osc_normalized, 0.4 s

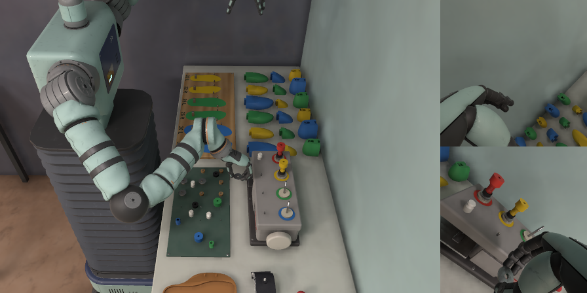R 457 -213 988, -1 -1 -100, 98 -17 0, 20, tips 13 21 105, 20 53 105, 6 53 106. L 471 143 1347, 0 0 -100, -100 0 0, 81, tips 13 10 103, 18 -89 104, 3 -90 105. Base. Camera 411 -997 1873, -1 72 -70, 100 1 0

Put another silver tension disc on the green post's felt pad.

[0.537, -0.164, 0.241, 0.000, 0.000, 0.000, 0.90, -0.003, 0.012, -0.006, 0.002, -0.008, -0.003, 0.000, 0.000, 0.000, 0.000, 0.000, 0.000, 0.000, 0.000, 0.000, -1.00, 0.000, 0.000, 0.000, 0.000, 0.000, 0.000, 0.000, 0.000, 0.000, 0.000, 0.000, 0.000]
